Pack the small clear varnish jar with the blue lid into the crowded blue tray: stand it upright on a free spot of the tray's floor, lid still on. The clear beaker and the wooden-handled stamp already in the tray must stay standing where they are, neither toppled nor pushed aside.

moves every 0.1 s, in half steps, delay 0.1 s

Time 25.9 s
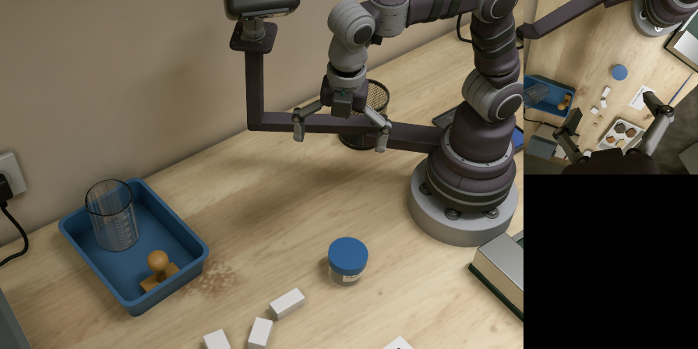C548 R521670416500600500598500480092e564627437

hold
R500500500500480500500
R500500500500446500500
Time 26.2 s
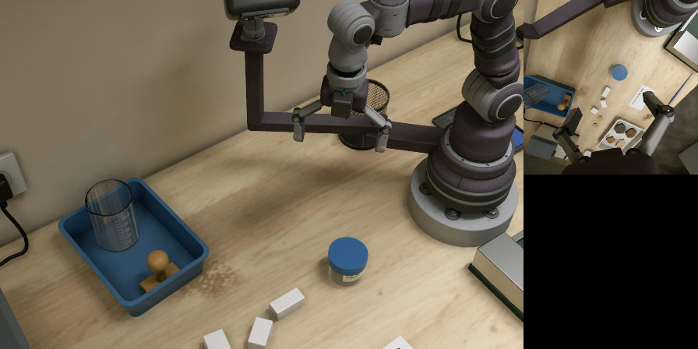C548 R521670416500600500598500483092e564627437

R500500500500410500500
R500500500500386500500
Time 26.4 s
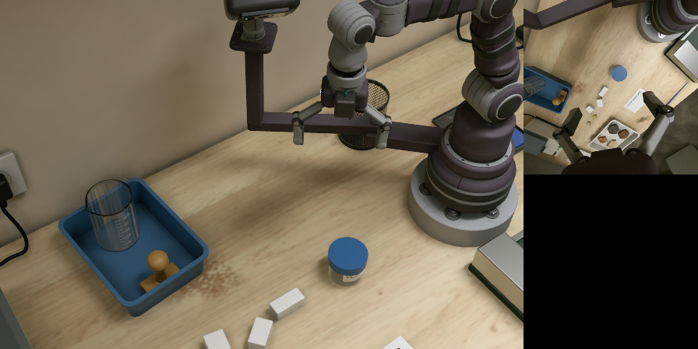C548 R521670416500600500600500506092e564627437

R500506498504398501500
R503512496511434504500
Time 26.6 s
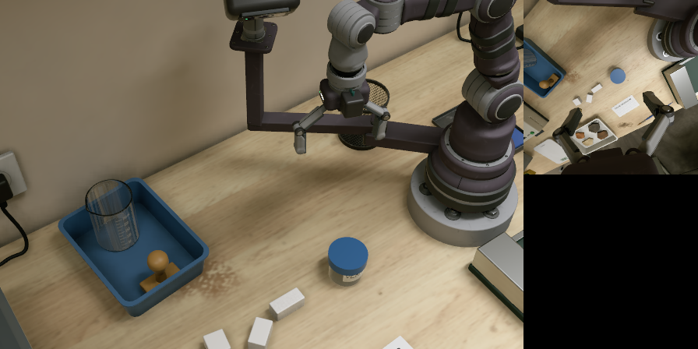C548 R521670416500600501592500539092e563627437

R505518495517468507500
R507522493521488510500
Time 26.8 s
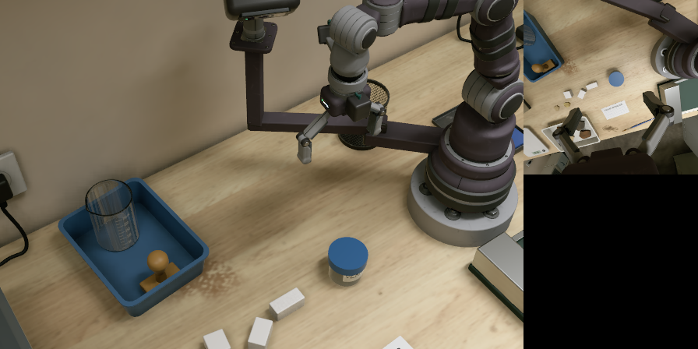C548 R522672416498600505587499550092e564627435

R510530490520494512500
R513540486522494514500
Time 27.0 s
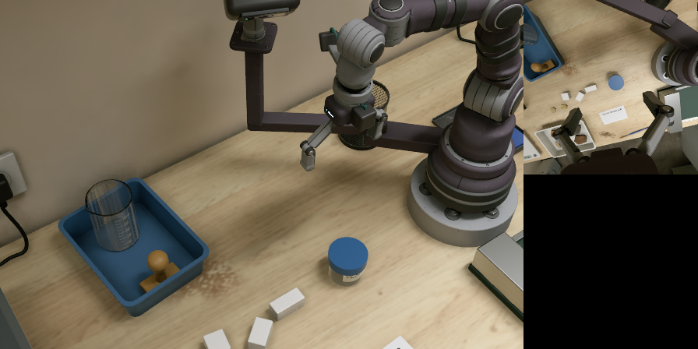C548 R522674415495599511585499552092e567628431

R515548484521494516500
R517560483525492519500e547522435
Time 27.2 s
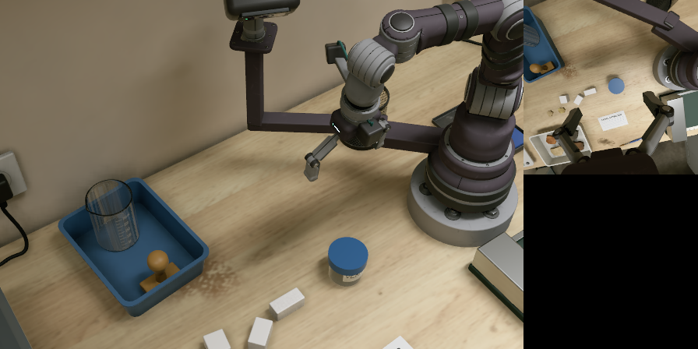C548 R524678414490598517584499553092e570629427

R520572479529490522500
R520584477532490524500
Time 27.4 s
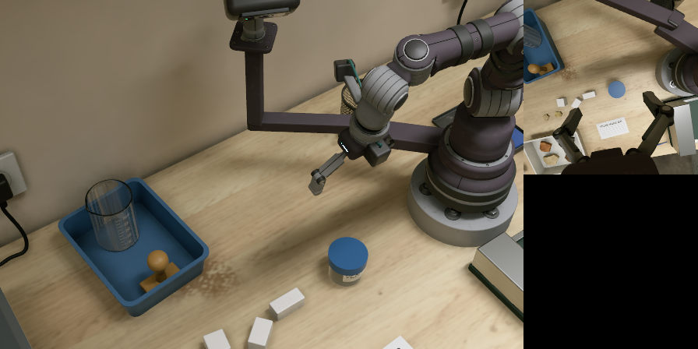C548 R525684412484596525583499556092e574631421

R520588477534490525500
R520590479534488525500
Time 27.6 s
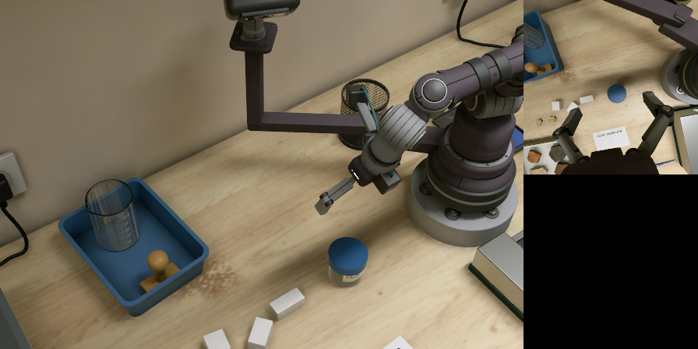C548 R527692410476591534581500558092e579635414

R518592481534488525500
R517590485532488526500
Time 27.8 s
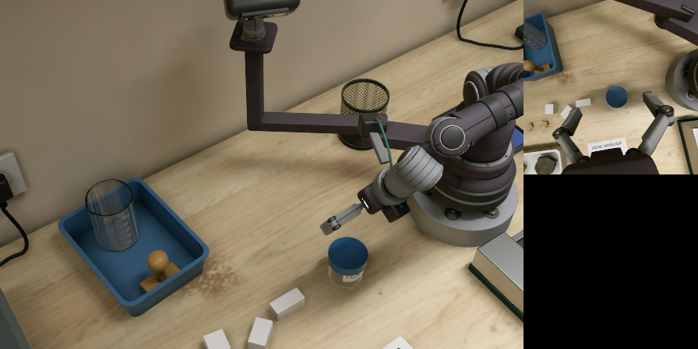C548 R529699408468585542579500561092e582641408

R515586486532490526500
R510570492525492521500
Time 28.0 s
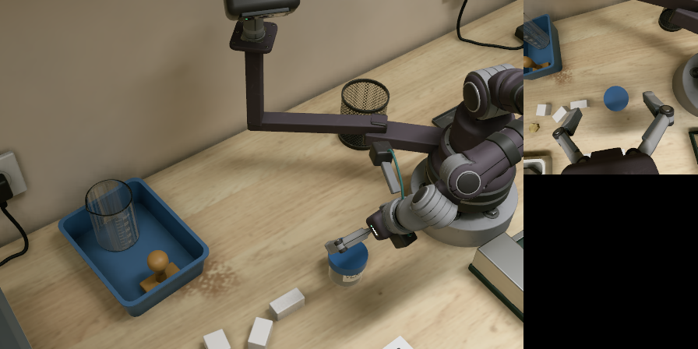C548 R530707407460578549577500563092e585647404

R507550495518494513500
R505528497
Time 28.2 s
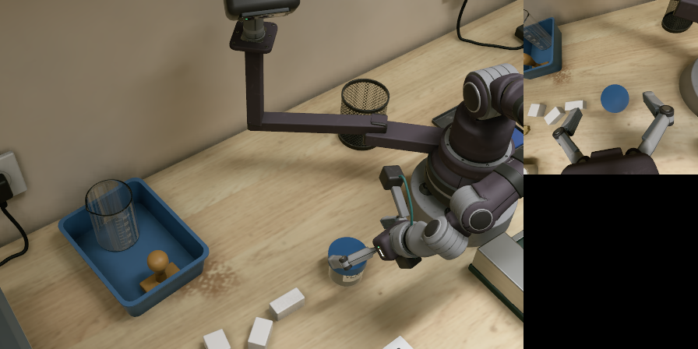C548 R530712407455572553576500565092e586652401

R502514498504498503500
hold
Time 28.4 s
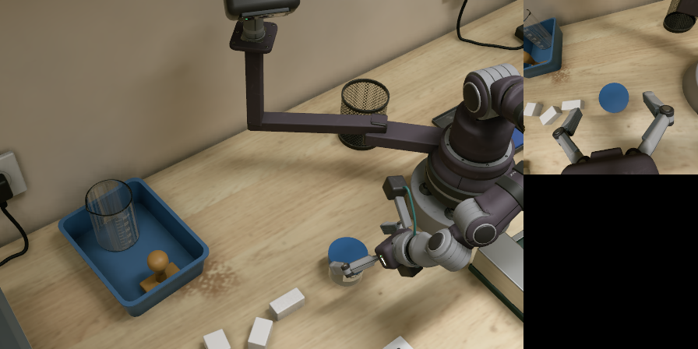C548 R531714406454571554576500565092e587654401

hold
hold
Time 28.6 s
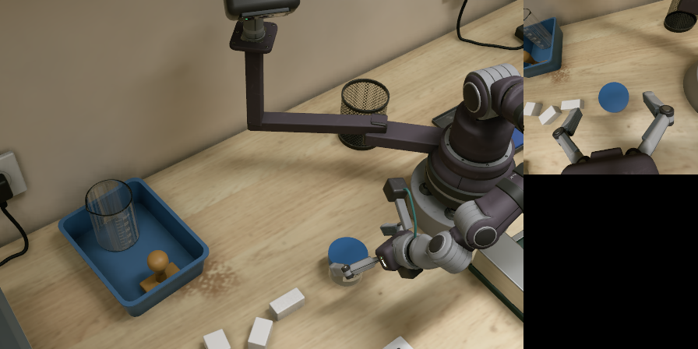C548 R531714406454571554575500566092e587654400

R497512506500500500496
R494528511500500500490
R490544519
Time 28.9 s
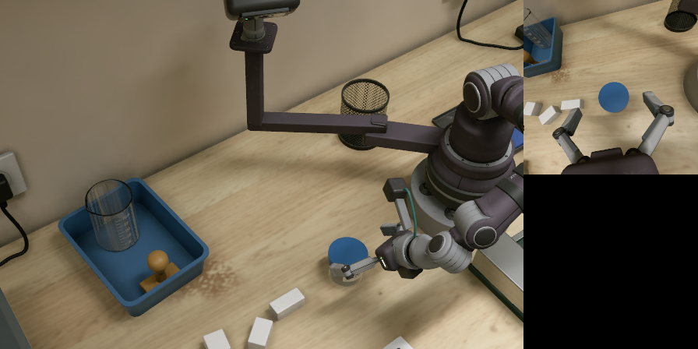C548 R530715407454571554575500566092e586655400

R488550520500500500483
R488544518
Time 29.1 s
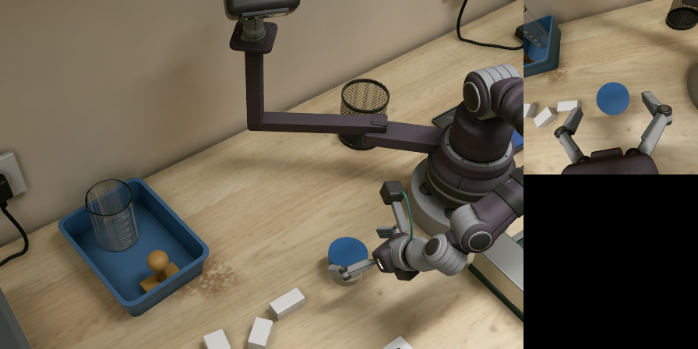C548 R530719408454570554575500566083e585657399

R490532512
hold
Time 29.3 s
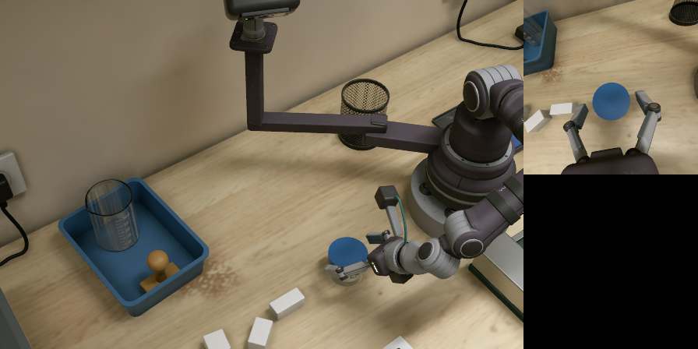C548 R529723410454570554575500566075e584660398

hold
R500502500
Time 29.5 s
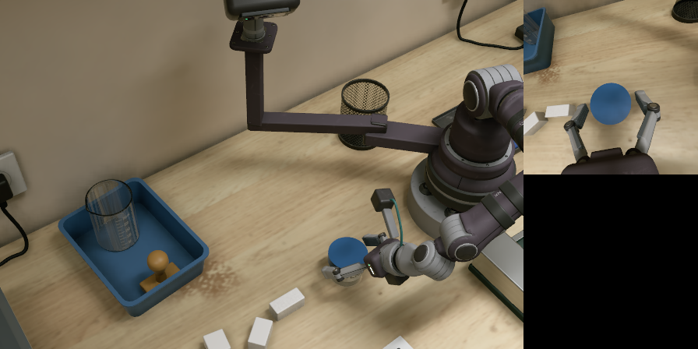C548 R528724410454570554575500566075e584660398

R500502500500500500473
hold
R500500500
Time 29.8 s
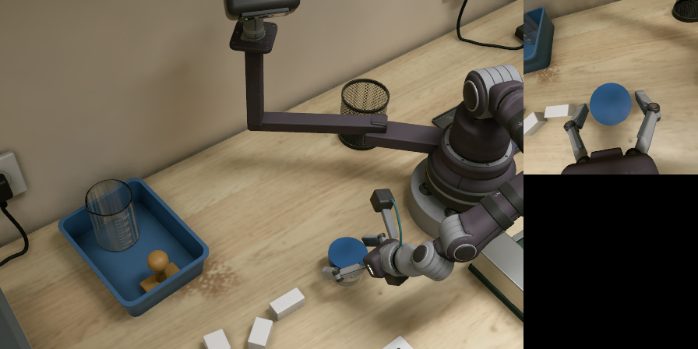C548 R528724410454570554575500566075e584660398

hold
hold
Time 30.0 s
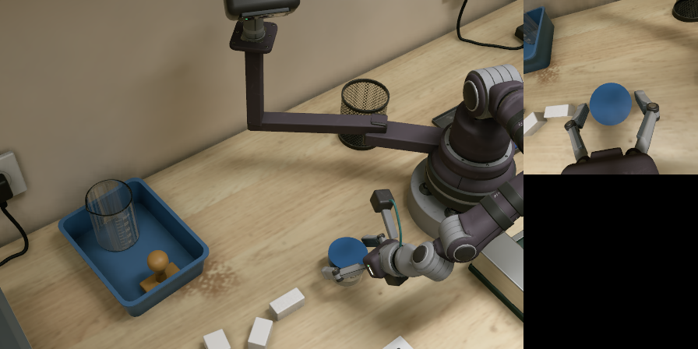C548 R528724410454570554575500566068e584660398

hold
hold
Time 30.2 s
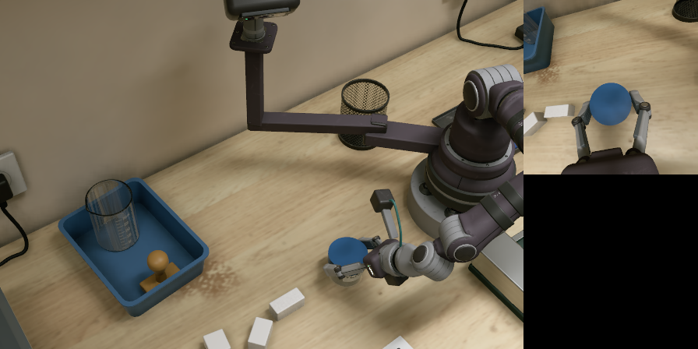C548 R528724410454570554575500566058e584660398

hold
hold
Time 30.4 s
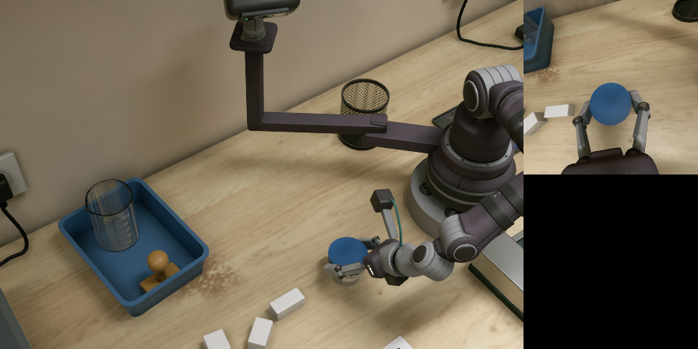C548 R528724410454570554575500566058e584660398

hold
R496482501
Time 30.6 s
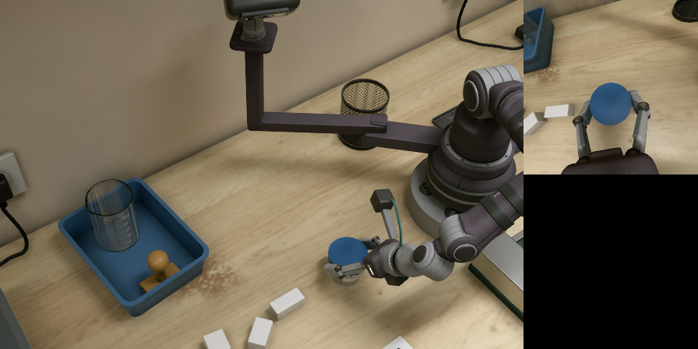C548 R528724410454570554575500566057e584660398

R489462502500496500500
R465436504500486500500
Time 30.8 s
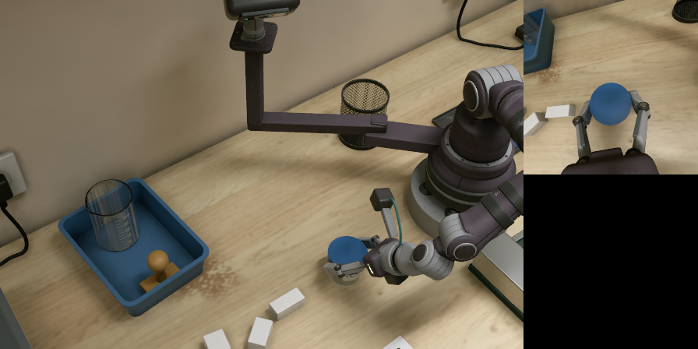C548 R527722410453571553575500566057e584659398

R440420505500474500500
R413418508500464500500
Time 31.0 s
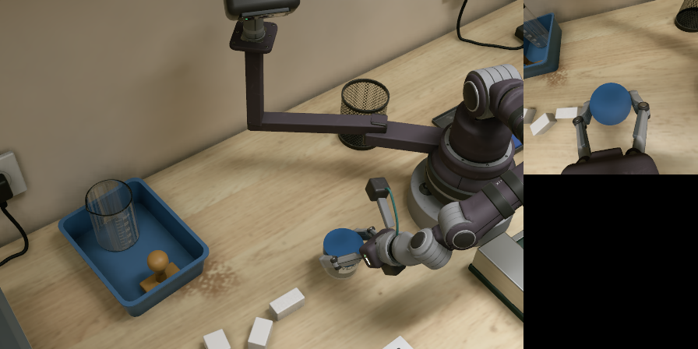C548 R523715411450571550571500571057e584656399

R398426512500456500500
R386438513500454502500
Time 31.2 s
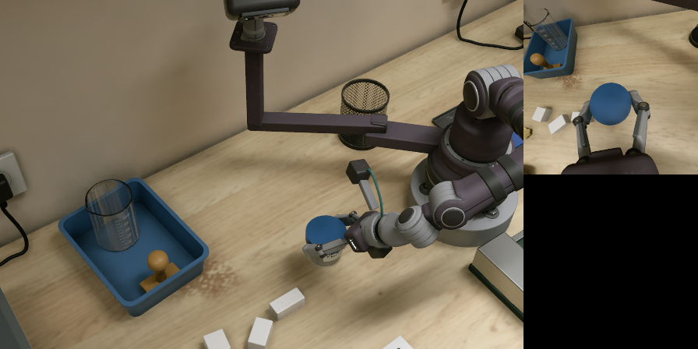C548 R515709412445571544562499579057e582653400

R379446516500452502500
R375456517502450502500
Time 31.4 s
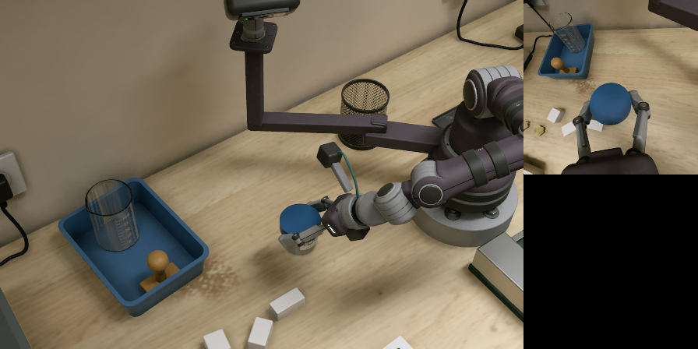C548 R505704413440572535551500586057e576652400

R372462519502450502500
R372470519500450502500
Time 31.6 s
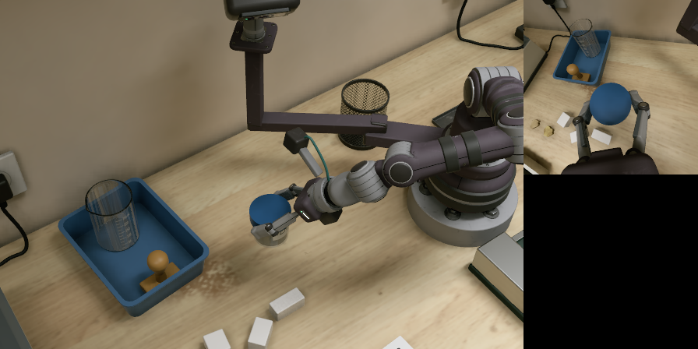C548 R494701414435571527537499593057e569651402

R370476521500452502500
R370482523500450502500
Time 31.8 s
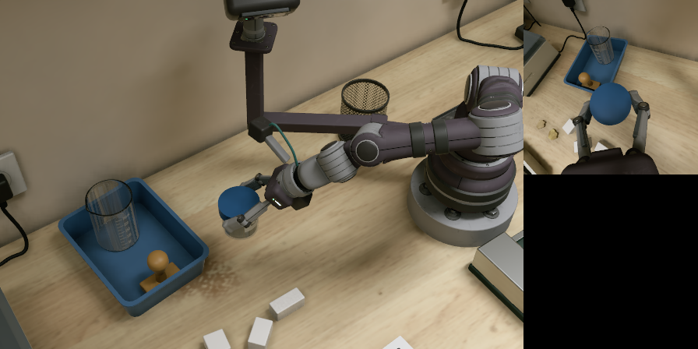C548 R483699416432571517524500597057e560651405

R372488523500450502500
R382492523500452502500
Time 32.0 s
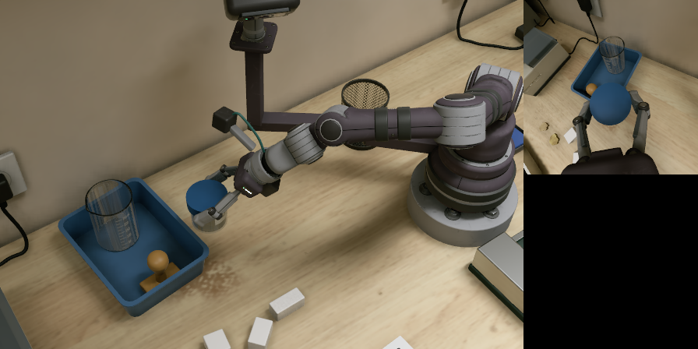C548 R472698418430571507509499600057e549652410

R394498521500456502500
R417502517498460500500
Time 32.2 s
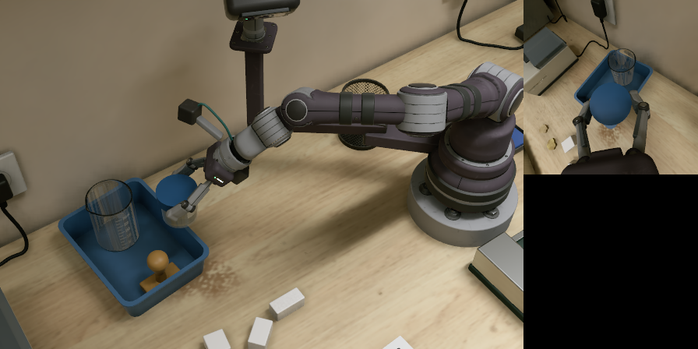C548 R462697420430571498496499600057e540655418

R441502513498468500500
R466500510498478502500
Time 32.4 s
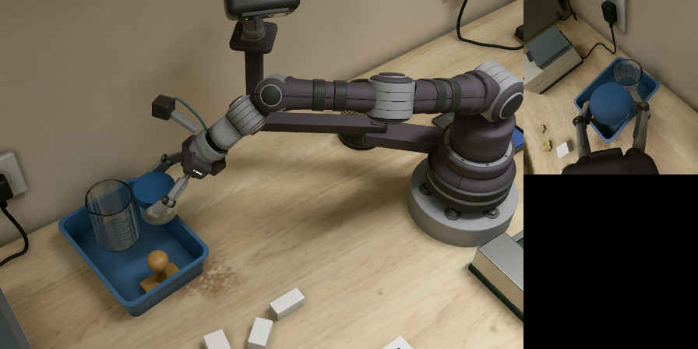C548 R456698421431571490486499599057e534659428

R483498505
hold
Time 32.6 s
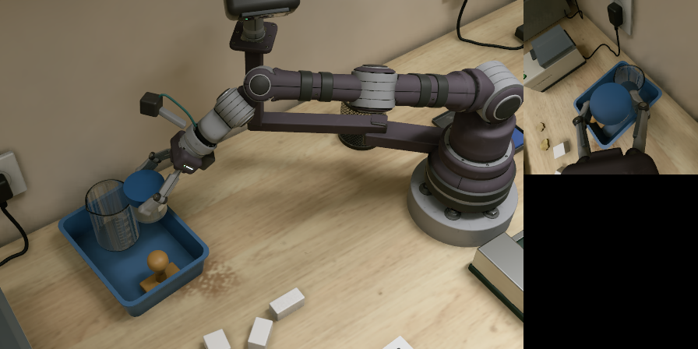C548 R454697422430571487481500598057e532661433

hold
hold
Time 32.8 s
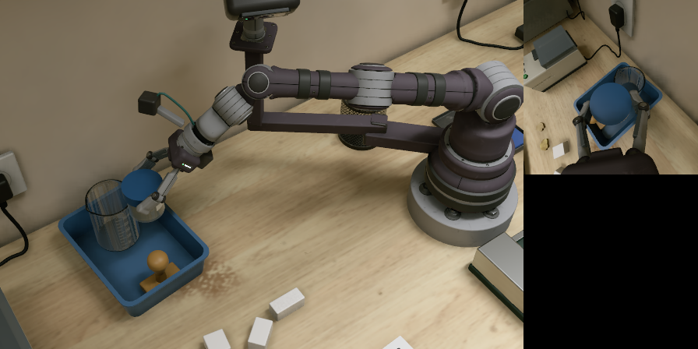C548 R454697422430571486481500598057e532661433

R504512501500498500500
R506526501
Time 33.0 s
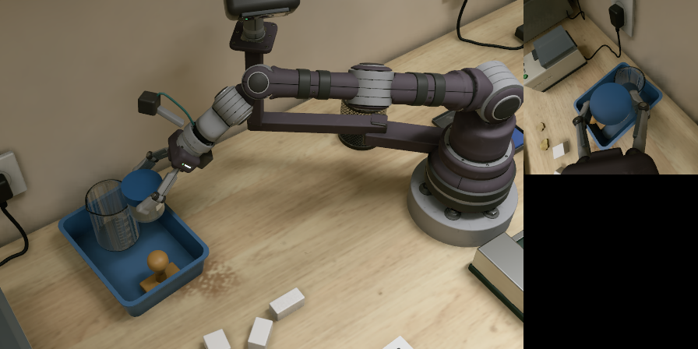C548 R454698422430570486481500598057e532661433

R508546501500494500500
R506562503500494500500
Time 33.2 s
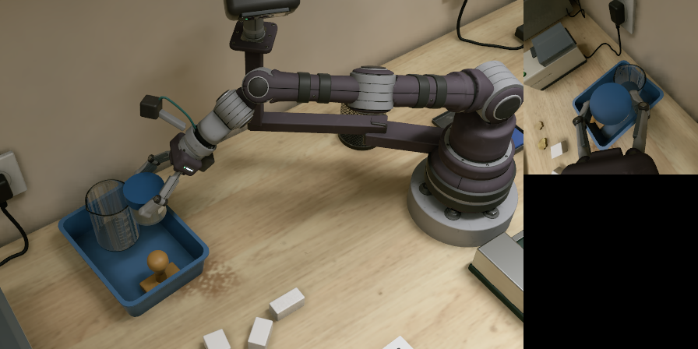C548 R455701422431570485479500598057e532661430

R504572503500492500500
R504576501
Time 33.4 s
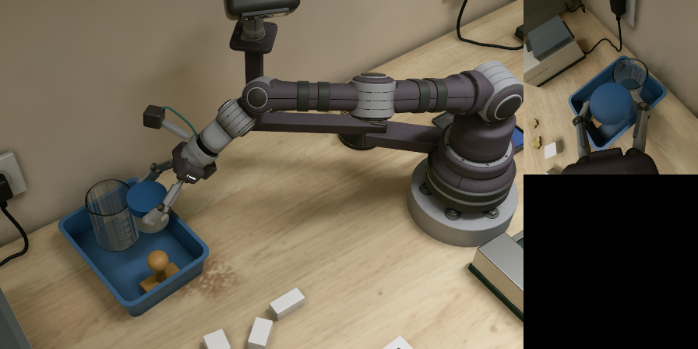C548 R455707422431570484477500597057e532664429

R502572500
R502568500
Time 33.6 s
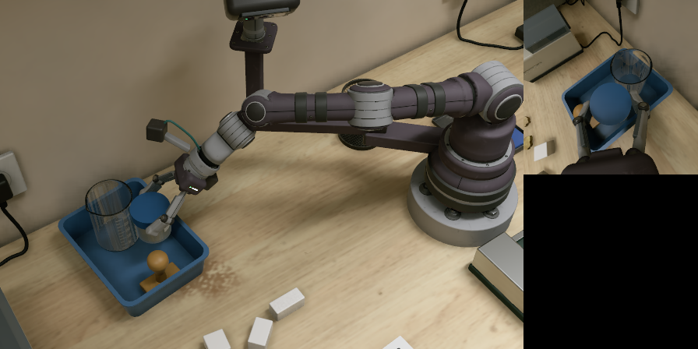C548 R455714422431570483476500597057e532667429

R500556500
R500546500
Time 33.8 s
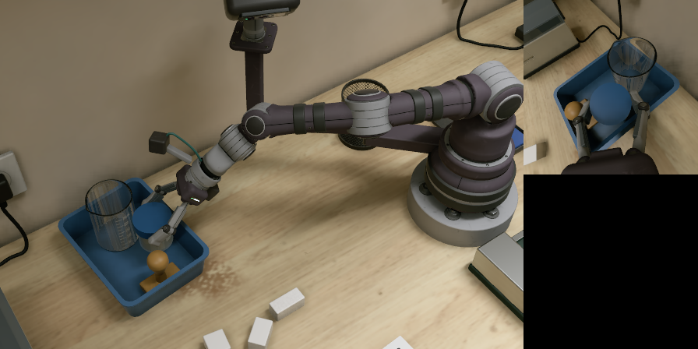C548 R455719422431570483476500597057e532671429

R500532500
R500520500
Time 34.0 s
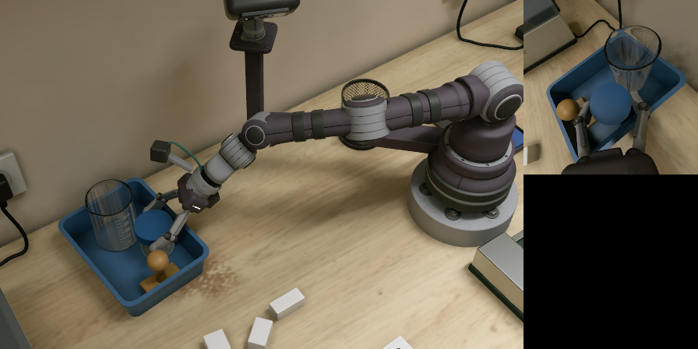C548 R455722422431570483476500597057e531673430

R500510500
R500504500
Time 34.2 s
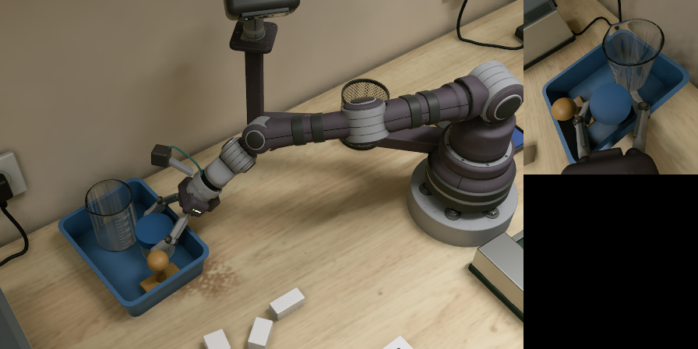C548 R455724422431570483476500597057e531674430

hold
hold
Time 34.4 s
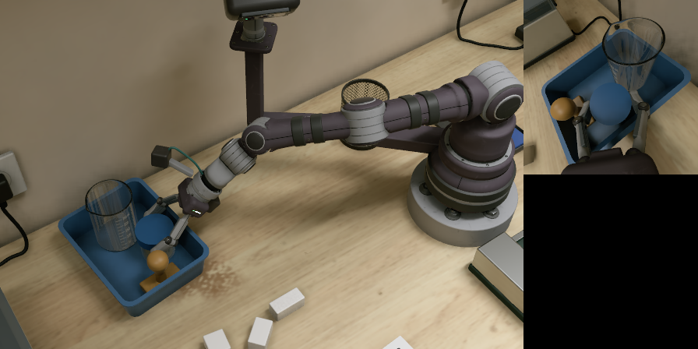C548 R455724422431570483476500597057e531674430

R500502500500500500510
R500502500500500500507
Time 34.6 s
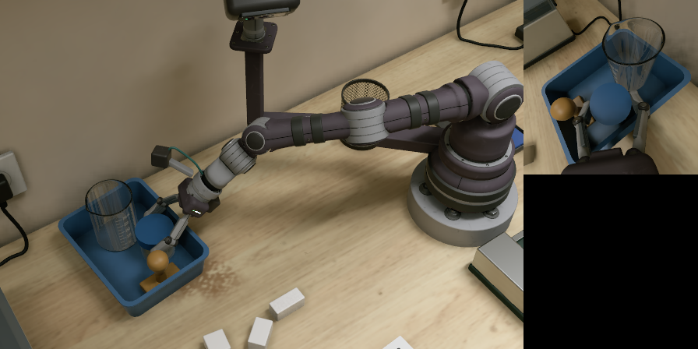C548 R455724422431570483476500597058e531674430

hold
hold
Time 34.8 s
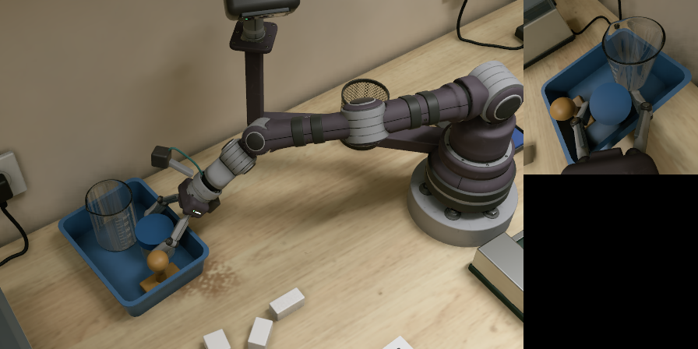C548 R455724422431570483476500597065e531674430

R502496500
R506488501
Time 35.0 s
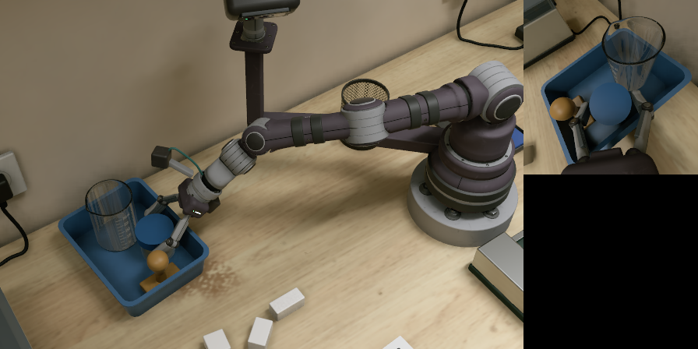C548 R456724422431570483476500597065e531674430

R512474502
R518456503
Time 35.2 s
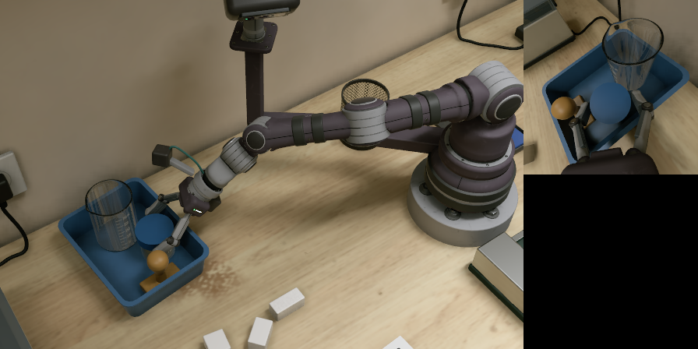C548 R456722422431570483476500597065e532672428

R521438506
R523422506
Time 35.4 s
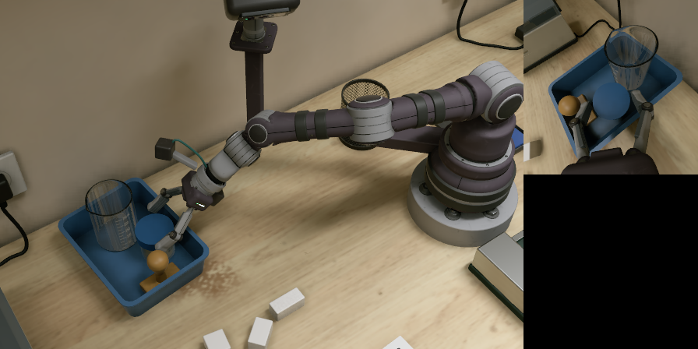C548 R458717423431570483476500597065e533667425

R523412506
R520408504
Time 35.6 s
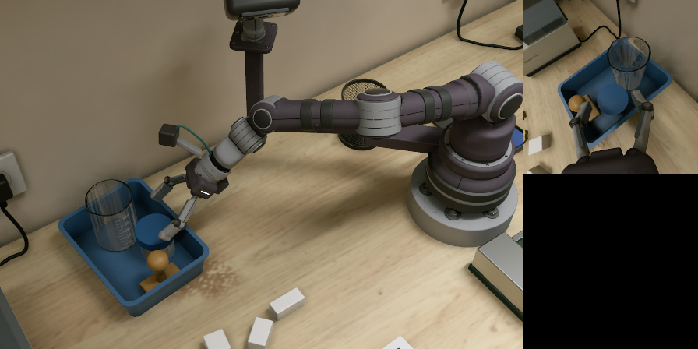C548 R460710423431570483476500597065e535662424

R514416503
R510434502
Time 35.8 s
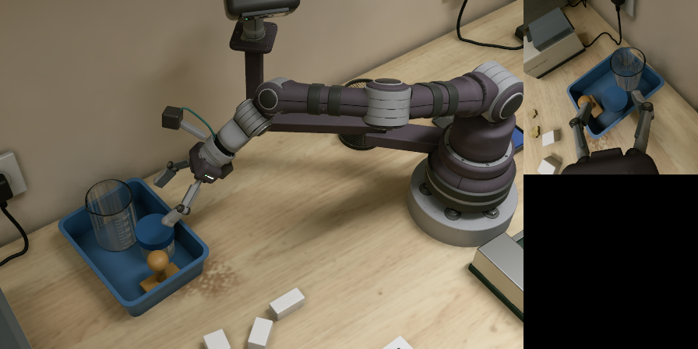C548 R462702423431570483476500597065e537657423

R506456501
hold
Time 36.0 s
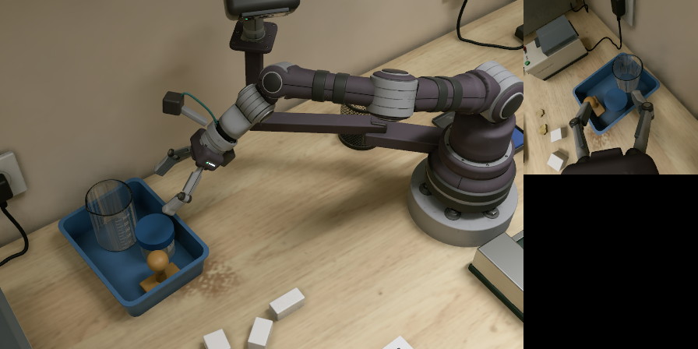C548 R462698424431570483476500597065e538655424

R500492500
hold
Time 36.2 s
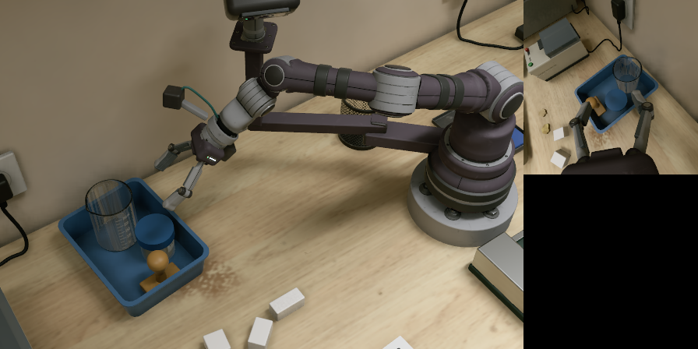C548 R462697424431570483476500597065e538654424

hold
hold
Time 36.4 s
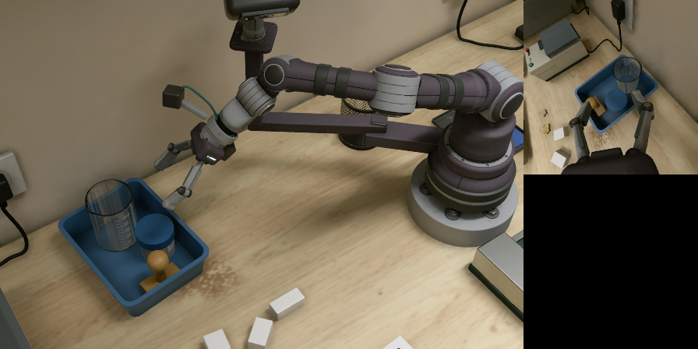C548 R462697424431570483476500597065e538654424

hold
hold
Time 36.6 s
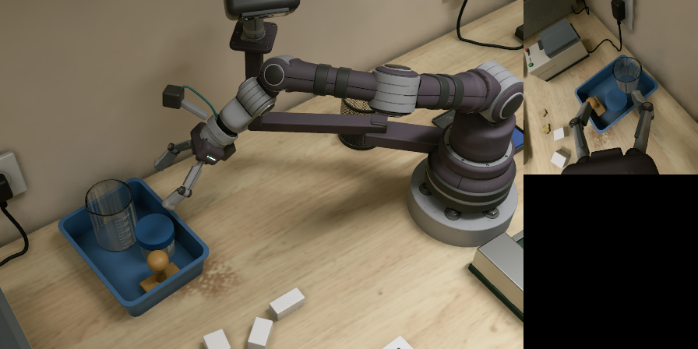C548 R462697424431570483476500597065e538654424

hold
hold
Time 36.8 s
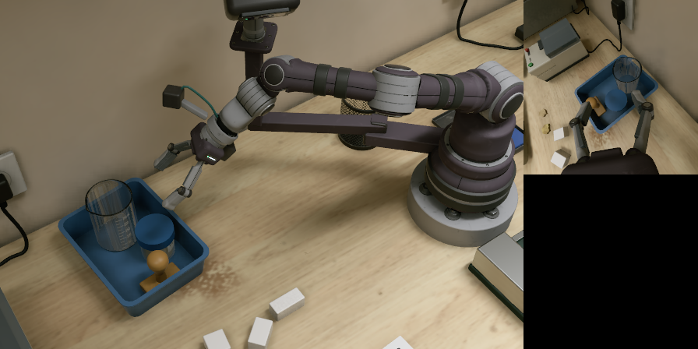C548 R462697424431570483476500597065e538654424

hold
